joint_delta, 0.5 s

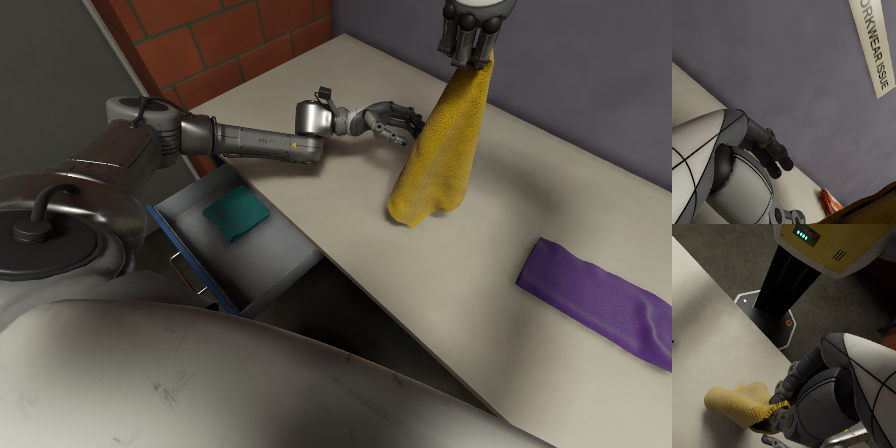R joints 104 38 -60 101 120 -101 -77, 545 -1 1238, 47 -9 -88, -86 19 -48, 0, tips 18 45 133, 24 61 136, 7 56 134, -11 53 131. L joints 51 51 -78 85 20 38 134, 643 63 1009, -39 -92 0, -92 39 0, 42, tips 14 -22 134, 25 -80 135, 7 -80 135, -12 -80 131. Torso joints 746. Base. Head 22 58. Camera 121 27 1430, 49 20 -85, 37 -93 0

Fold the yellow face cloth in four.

Rt501516493i498488496m500495498r500500500 L483490525542503441480501t500501500i500499500m500500500r500499500
